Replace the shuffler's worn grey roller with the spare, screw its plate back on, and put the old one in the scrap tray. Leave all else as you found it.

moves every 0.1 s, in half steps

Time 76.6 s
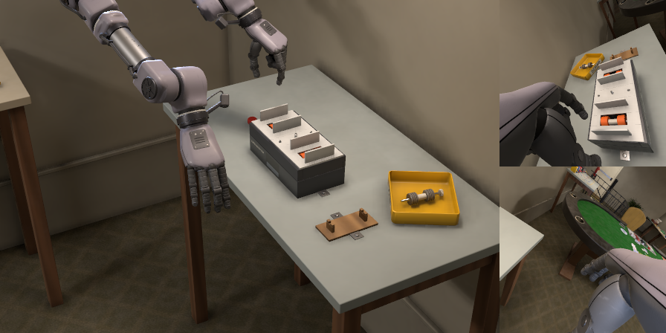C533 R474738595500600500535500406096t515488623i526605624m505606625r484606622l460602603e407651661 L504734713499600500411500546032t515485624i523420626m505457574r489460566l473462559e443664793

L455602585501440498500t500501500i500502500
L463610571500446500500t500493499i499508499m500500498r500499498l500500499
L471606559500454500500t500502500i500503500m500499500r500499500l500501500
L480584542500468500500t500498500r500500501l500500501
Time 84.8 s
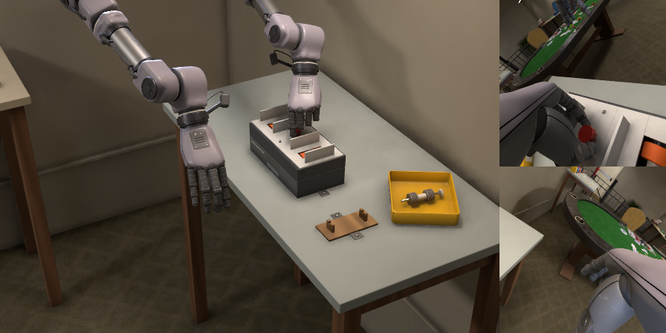C533 R474738595500600500535500406096t515488623i526605624m505606625r484606622l460602603e407651661 L522754678501600500522499597009t516470624i522437625m505455563r488457556l472460551e487676765

L499502497501622503500
L497500497501628503500
L497500497499630502500
L496502498501628503500
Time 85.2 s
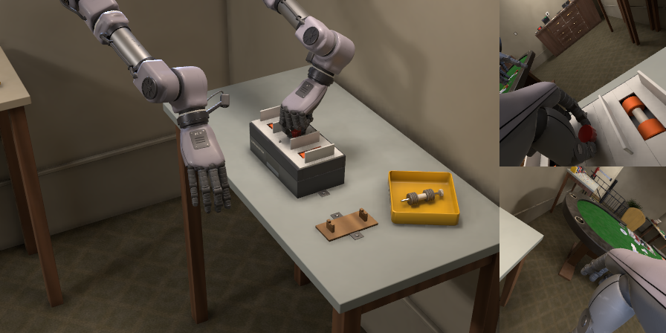C533 R474738595500600500535500406096t515488623i526605624m505606625r484606622l460602603e407651661 L522754677502600499589499545009t516470624i522437625m505455563r488457556l472460551e499674747

L496502498501630503500
L496500498502628501500t501492498i499508498
L496500500502628501500t500501500i500501500
L497500501502574501500i500500499
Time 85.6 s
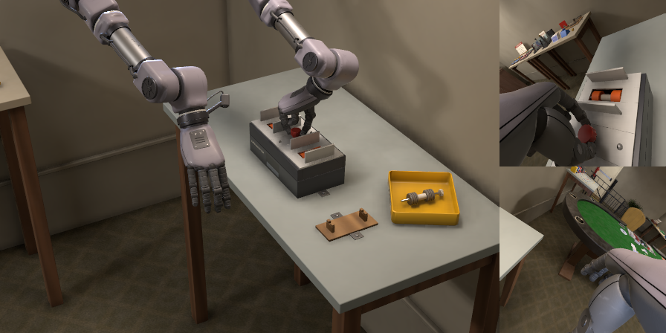C533 R474738595500600500535500406096t515488623i526605624m505606625r484606622l460602603e407651661 L521754677500600498592500461011t516471624i522436625m505455563r488457556l472460551e496670720

L500498500503482499500t500501500i500500499
L503500503503406499500i500499500
L503498503502376501500t500501500
L503498499499372502500t500504500i500496501
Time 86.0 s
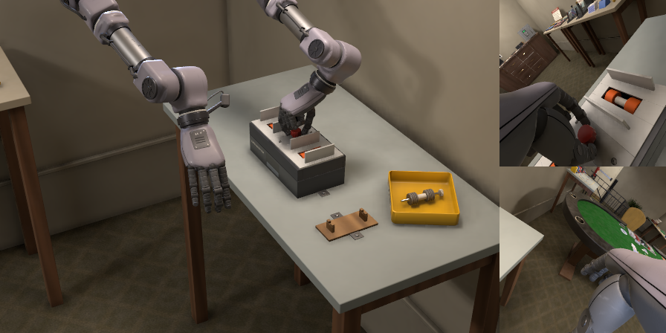C533 R474738595500600500535500406096t515488623i526605624m505606625r484606622l460602603e407651661 L521754677501600501598499520014t515473624i522434625m505455563r488457556l472460551e499672731

L502498501497370501500i500497500
L502500501497370501500m500500501
L501500503497372501500t500502500m500501505r500502504l500501504
L500498500497374501500m500502507r500503506l501503505
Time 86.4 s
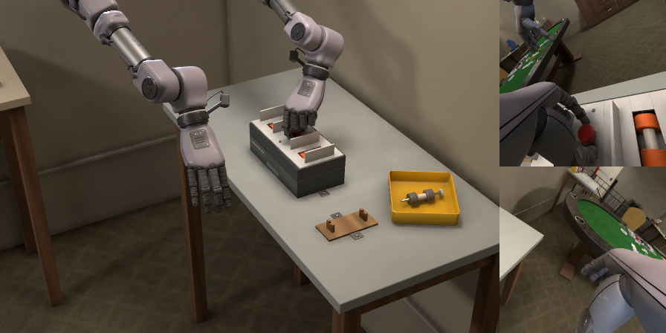C533 R474738595500600500535500406096t515488623i526605624m505606625r484606622l460602603e407651661 L522754678501600502545498589018t515476624i522431625m505456566r488458558l472461553e495674757

L499498502496382500500m500501508r500503507l501502506
L500498500496386498500m500500506r500501506l500501504
L499498502498394499500l500500503
L498498499499398497500m500500502l500500502
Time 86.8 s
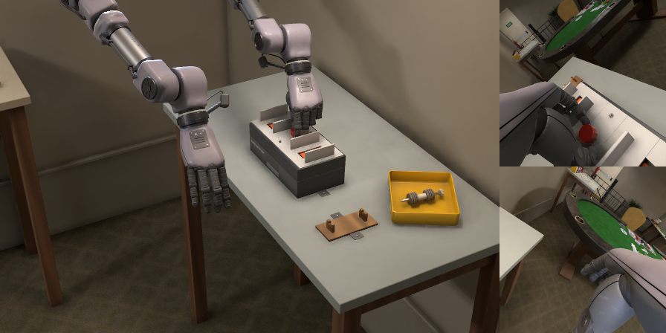C533 R474738595500600500535500406096t515488623i526605624m505606625r484606622l460602603e407651661 L522753678499600501471499596018t515477624i522431625m505456573r489460565l473462558e479677766

L498500499499398497500r500500501
L496500498499398497500
L498498499499398497500
L498498499499388497500
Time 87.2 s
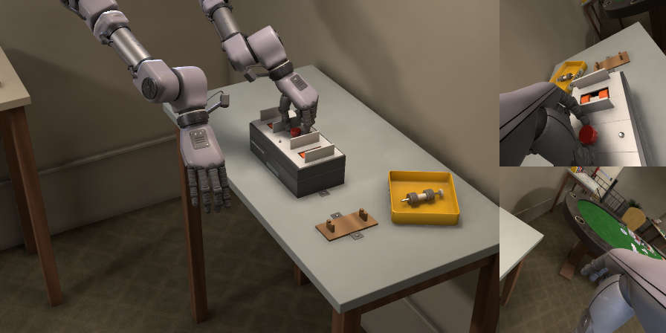C533 R474738595500600500535500406096t515488623i526605624m505606625r484606622l460602603e407651661 L522754679499600500415499553018t515477624i522431625m505457574r489460566l473462559e465679760

L496500500501378498500
L496500498501372498500
L499498497501370498500
L499498497503374499500
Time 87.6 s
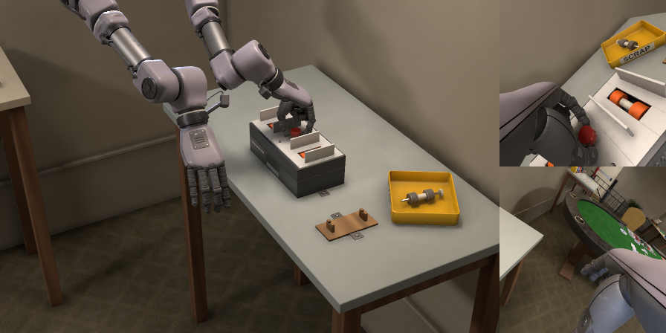C533 R474738595500600500535500406096t515488623i526605624m505606625r484606622l460602603e407651661 L521754679499600499405499468018t515477624i522431625m505457574r489460566l473462559e460680743

L496498498503372499500
L497498497503370499500
L497496497503370499500t500498500i500501500
L499496497502370501500t500495500i500504500
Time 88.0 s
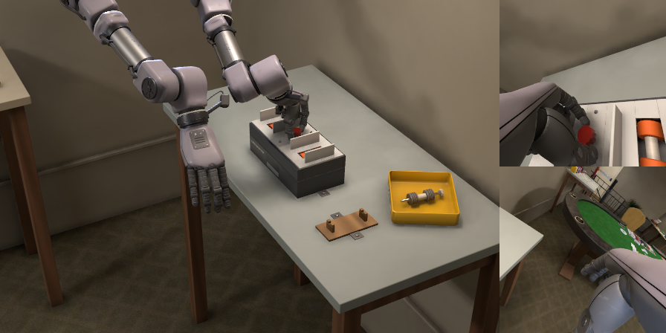C533 R474738595500600500535500406096t515488623i526605624m505606625r484606622l460602603e407651661 L521754679500600499466499406017t515476624i522431625m505457574r489460566l473462559e469676721

L499496497504380502500
L501496498503428503500t500496500i500504500
L498498499501472503500t500501500i500504500
L497500503501494503500t501500500i500499500
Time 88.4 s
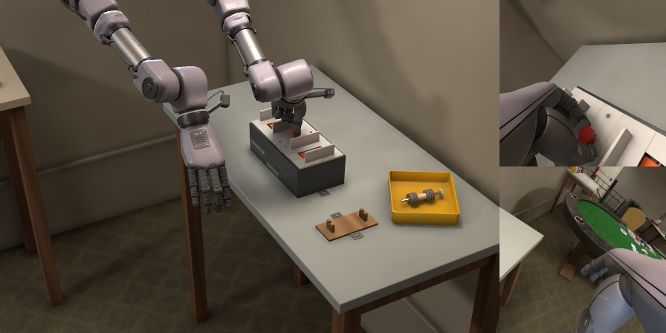C533 R474738595500600500535500406096t515488623i526605624m505606625r484606622l460602603e407651661 L521753678500600499509499400013t515474624i522436626m505457574r489460566l473462559e479672712

Lt501494499i500503499m500500499r500500499
Lt500490498i499505498m500500497r500500497l500500497
L500500500500512500500t500491498i499507498
L501502503500554500500i499507498m500500497r500500497
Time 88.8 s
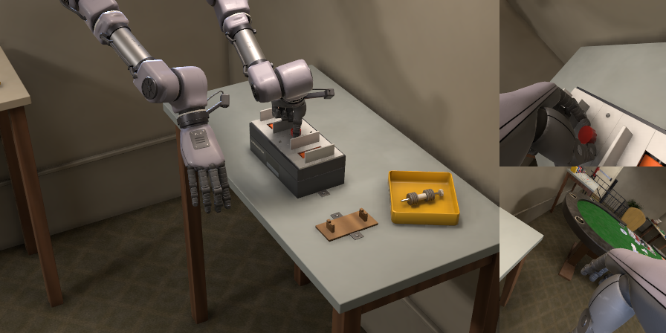C533 R474738595500600500535500406096t515488623i526605624m505606625r484606622l460602603e407651661 L521753678500600500503500400010t515472624i522436625m505457571r489460563l473462557e479672712

L501502503500598500500m500500497r500500497l500500498
L498502504501622498500t501491498i499508498m500500497l500500498
L501500503499628497500t501490497i499509497m500500497r500500497l500500498
L503500503498630499500t501488497i499511497m500500497r500499497l500499498
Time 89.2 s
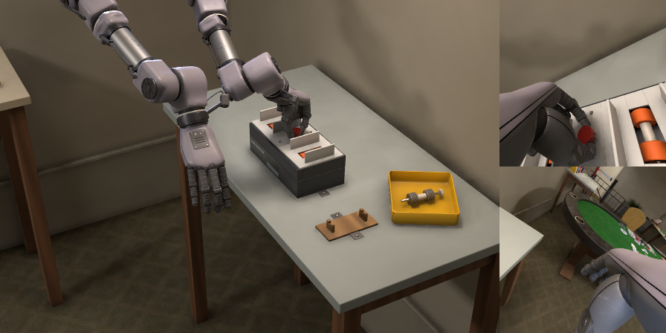C533 R474738595500600500535500406096t515488623i526605624m505606625r484606622l460602603e407651661 L521754678499600500428499430010t515471624i522437625m505456567r489460560l473462554e467678725

L503500503498628499500t502486496i499512496m500500497l500499498
L504500502499630497500t502485496i499514496m500500497r500499498l500499498
L504500502499628497500t502484495i499514495r500499498l500499498
L504500502498630499500m500499498
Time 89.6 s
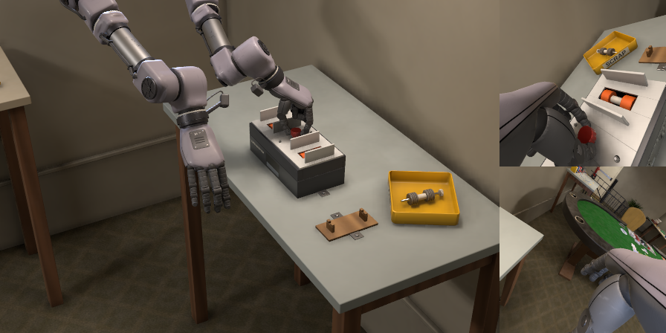C533 R474738595500600500535500406096t515488623i526605624m505606625r484606622l460602603e407651661 L521754679499600501401499514009t515471624i522438625m505456564r488459557l472461552e460680747

L503500499498626499500r500499499l500499499
L503498499498614499500
L503498499497606501500
L503498499497600501500
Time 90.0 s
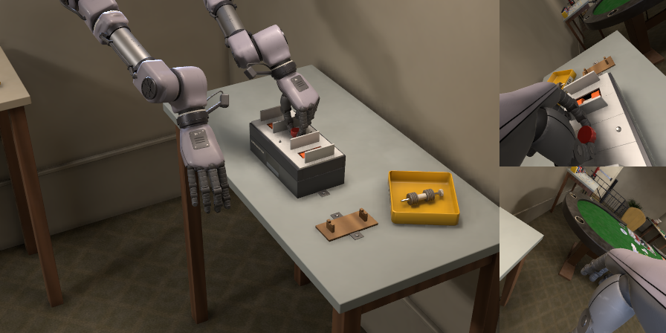C533 R474738595500600500535500406096t515488623i526605624m505606625r484606622l460602603e407651661 L522754678500600501439499580009t515471624i522438625m505455563r488458556l472460551e467679762

L503498499497600501500
L503500497498600499500
L502500496499604502500
L502498496499608502500
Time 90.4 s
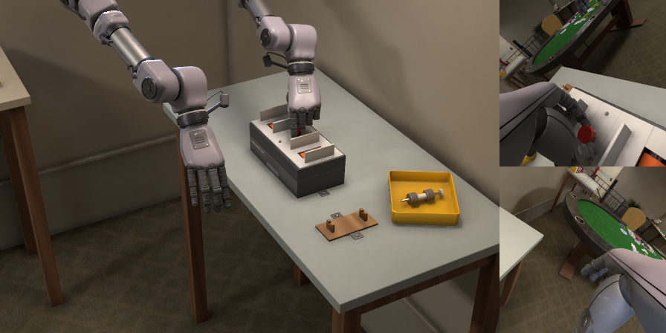C533 R474738595500600500535500406096t515488623i526605624m505606625r484606622l460602603e407651661 L522754678501600501506499600009t515471624i522437625m505455563r488458556l472460551e483676766

L502498496499614502500
L500500496499620502500
L500498496501626503500
L499498497501630503500
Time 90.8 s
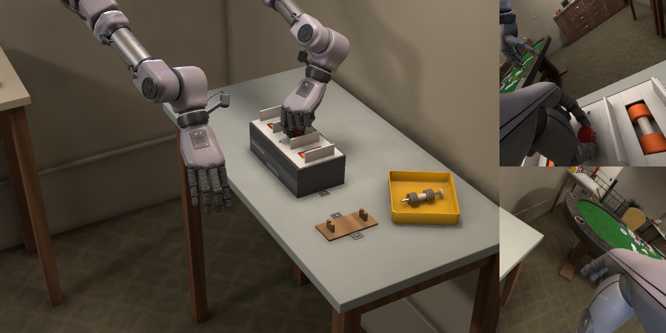C533 R474738595500600500535500406096t515488623i526605624m505606625r484606622l460602603e407651661 L522754678501600500578499562009t515470624i522437625m505455563r488458556l472460551e497674752

L497498497501630503500
L497498497501630503500t502485496r500499500
L496498498502626501500t501493498i500507498
L496498498502628501500t500501500i500501500r500501500
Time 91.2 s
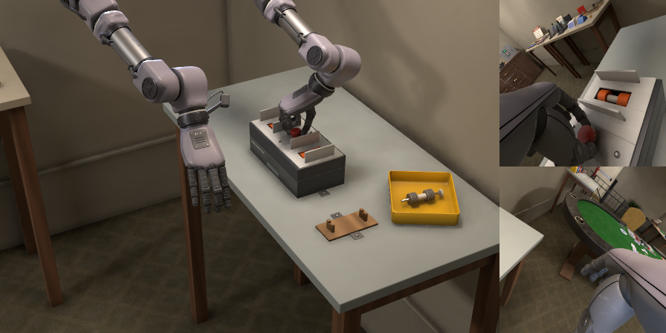C533 R474738595500600500535500406096t515488623i526605624m505606625r484606622l460602603e407651661 L521754678500600499598499478010t515471624i522437625m505455563r488457556l472460551e498671725

L496498498502566501500i500499500r500501500
L499498497502472501500
L506500502503400499500t500500499i500499500
L506500502502374501500t500501500i500499500
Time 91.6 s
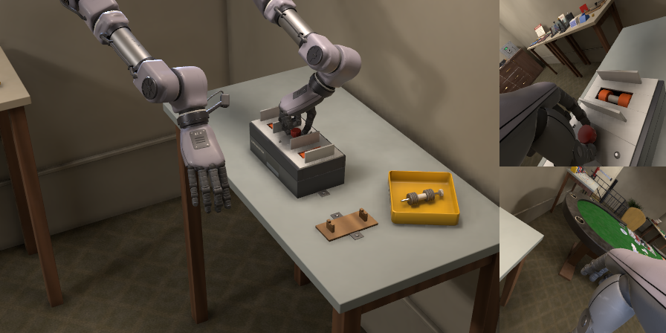C533 R475738595500600500535500406096t515488623i526605624m505606625r484606622l460602603e407651661 L521754678501600500600499501013t515472624i522434625m505455563r488458556l472460551e498671725

L503500499500374500500t500503500i500498500
L503500499498370499500
L502500501497370501500
L499498502497372501500m500501502r500500502l500501502
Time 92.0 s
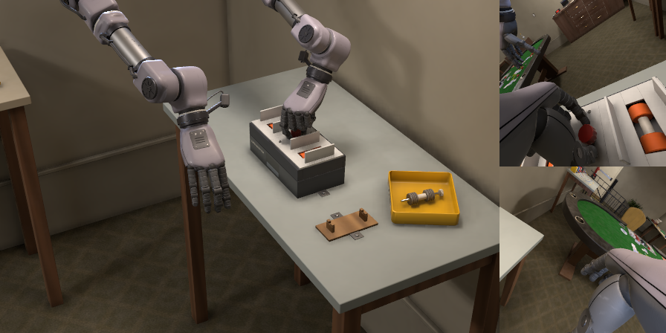C533 R474738595500600500535500406096t515488623i526605624m505606625r484606622l460602603e407651661 L522754677500600502562498578016t515475624i522432625m505455563r488458556l472460551e498674751

L499498502497374501500t500501500i500499500m500501506r500501505l500501504
L499498502496382498500r500502506l500501504
L499500502496388498500i500499500m500500506r500502506l500501505
L500498500496396498500i500499500m500500505r500501505l500501504
